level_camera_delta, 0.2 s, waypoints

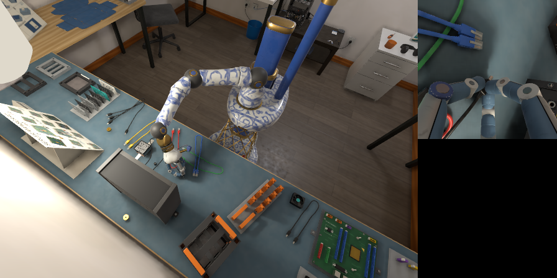R -75 921 358, 40 77 -50, -43 -32 -85, 4, tips 0 -12 146, 4 3 142, -11 8 146. Base. Camera 953, 6 85 52, 100 -7 0

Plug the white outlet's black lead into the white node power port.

R483466506499511499496t500507497i501500501m507489495
